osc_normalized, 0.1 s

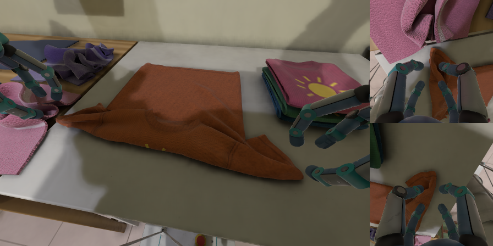R 263 -144 78, 6 20 -98, -82 57 6, 42, tips 0 -28 123, 28 0 123, 0 28 123, -28 0 123. L 300 294 79, 12 -11 -99, 81 59 3, 43, tips 0 28 123, 28 0 123, 0 -28 123, -28 0 123. Base. Head 9 49. Camera 154 13 234, 65 10 -75, 15 -99 0

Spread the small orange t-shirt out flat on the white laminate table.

[0.009, 0.007, 0.047, 0.000, 0.000, 0.000, 0.33, 0.000, 0.000, 0.000, 0.000, 0.000, 0.000, 0.000, 0.000, 0.000, 0.000, 0.000, 0.000, 0.009, -0.024, 0.049, 0.000, 0.000, 0.000, 0.33, 0.000, 0.000, 0.000, 0.000, 0.000, 0.000, 0.000, 0.000, 0.000, 0.000, 0.000, 0.000, 0.000, 0.000, 0.000, 0.000, 0.000]
